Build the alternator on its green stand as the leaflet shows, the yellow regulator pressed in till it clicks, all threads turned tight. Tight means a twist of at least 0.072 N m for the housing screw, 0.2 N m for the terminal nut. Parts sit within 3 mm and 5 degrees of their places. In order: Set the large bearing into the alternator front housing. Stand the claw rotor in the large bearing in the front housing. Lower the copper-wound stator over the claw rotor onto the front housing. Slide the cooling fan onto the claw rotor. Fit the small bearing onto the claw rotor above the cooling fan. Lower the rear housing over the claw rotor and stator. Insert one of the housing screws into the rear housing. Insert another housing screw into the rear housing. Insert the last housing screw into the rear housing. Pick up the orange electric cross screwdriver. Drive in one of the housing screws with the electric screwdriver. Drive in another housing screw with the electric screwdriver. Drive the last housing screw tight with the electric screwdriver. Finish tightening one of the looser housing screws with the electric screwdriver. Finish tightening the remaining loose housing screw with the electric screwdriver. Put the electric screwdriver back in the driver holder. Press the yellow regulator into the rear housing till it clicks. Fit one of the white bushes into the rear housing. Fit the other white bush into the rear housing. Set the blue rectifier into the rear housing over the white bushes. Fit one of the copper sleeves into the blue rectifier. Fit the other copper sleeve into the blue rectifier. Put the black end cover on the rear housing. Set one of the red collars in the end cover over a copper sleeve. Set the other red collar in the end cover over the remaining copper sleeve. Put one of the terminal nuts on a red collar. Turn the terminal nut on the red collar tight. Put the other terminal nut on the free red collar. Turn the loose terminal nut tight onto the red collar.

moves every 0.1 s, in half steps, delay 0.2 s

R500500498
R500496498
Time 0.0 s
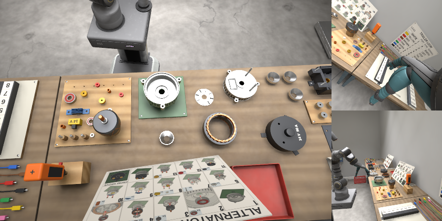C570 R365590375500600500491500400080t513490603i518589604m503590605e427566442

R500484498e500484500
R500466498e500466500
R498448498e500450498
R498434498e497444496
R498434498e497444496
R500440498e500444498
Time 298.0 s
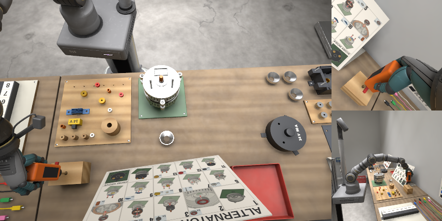C570 R418622249499600499509500400035t518514605i517562605m503562605e408565353

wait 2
R500496500
R500496500
hold
R498498500t500527493i500483496m500492498
Rt500509499i500494499m500497499
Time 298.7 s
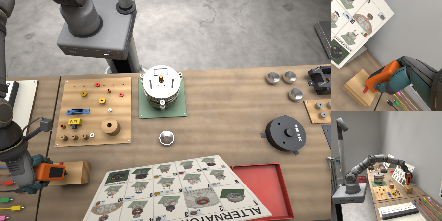C570 R418627249499600499509500400035t518514605i517562605m503562605e408566352

Rt500499500i500501500m500501500
Rt500499500i500501500m500501500
Rt500499500i500502500m500502500
Rt500498500i500502500m500502500
Rt499495500i500505500m500506500
Rt497491500i500510500m500510500
Rt496493500
Rt496496500
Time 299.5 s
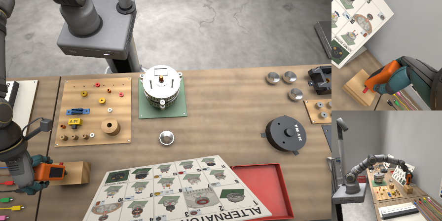C570 R418626249499600499509499400043t518510605i517566606m503565605e408566352

hold
Rt498500500
Rm501501500
Rt499501500
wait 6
R500478500
R500452500
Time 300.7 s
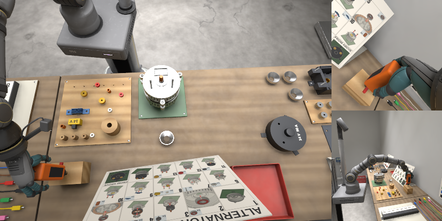C570 R418626249499600499509500400058t513504605i517575606m504575605e408566352

R500418500
R498400502
R497398509500492500500
R495408519500482500500
R492438538500464500500
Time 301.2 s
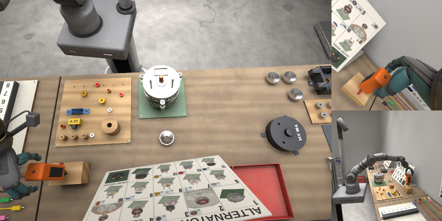C570 R418614249499600499509499400058t513504605i517575606m504575605e408564353

R489470555502450500500
R490502571502436500500
R489524579502428498500
R488538583500424498500
R488548585502422498500e437496533
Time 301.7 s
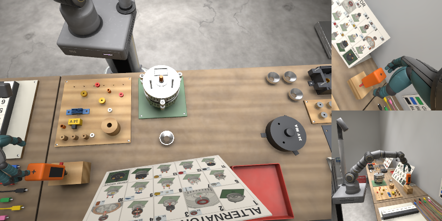C570 R417605259499600499539500408058t513504605i517575606m504575605e403559359

R488556585502422500500
R488564585502420500500
R488572585502420500500
R488580585502420498500
R488594583502422498500
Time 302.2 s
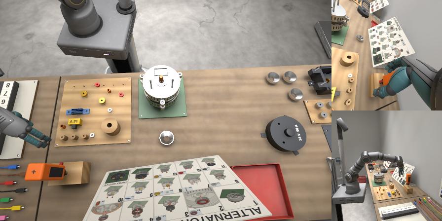C570 R415614275499600499579500438058t513504605i517575606m504575605e391557366

R487608581502426500500
R490618571502436500500
R493622556502448500500
R494614538502464500500
R498600523502478500500
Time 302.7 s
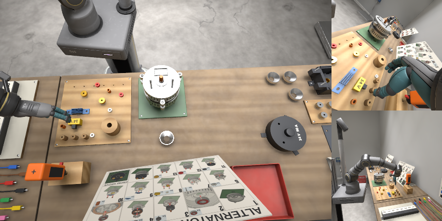C570 R413634292500600499599500489058t513504605i517575606m504575605e381563366

R498580513
R499560506500496500500
R500536502
R500516500
hold
